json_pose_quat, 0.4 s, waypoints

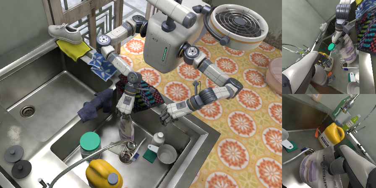R 493 96 213, 11 -2 -99, 92 38 9, 0, tips 33 39 123, 20 47 124, 5 39 121, -12 43 119, -28 49 110. L 431 298 342, 18 0 -98, -63 77 -12, 34, tips 15 -22 125, 21 -71 125, 4 -71 125, -12 -72 122, -27 -74 110. Camera 989 425 1232, -53 -28 -80, -60 79 12
{"right": {"position": [0.493, 0.096, 0.213], "rotation": [0.052, 0.557, 0.829, 0.022], "gripper": 0.000, "thumb": [0.033, 0.039, 0.123], "index": [0.020, 0.047, 0.124], "middle": [0.005, 0.039, 0.121], "ring": [-0.012, 0.043, 0.119], "little": [-0.028, 0.049, 0.110]}, "left": {"position": [0.431, 0.298, 0.342], "rotation": [0.084, -0.338, 0.937, -0.031], "gripper": 0.034, "thumb": [0.015, -0.022, 0.125], "index": [0.021, -0.071, 0.125], "middle": [0.004, -0.071, 0.125], "ring": [-0.012, -0.072, 0.122], "little": [-0.027, -0.074, 0.110]}}

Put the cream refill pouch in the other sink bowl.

{"right": {"position": [0.492, 0.096, 0.206], "thumb": [0.020, 0.066, 0.110], "index": [0.019, 0.030, 0.116], "middle": [0.005, 0.038, 0.120]}, "left": {"position": [0.430, 0.298, 0.342], "rotation": [0.085, -0.338, 0.937, -0.031]}}
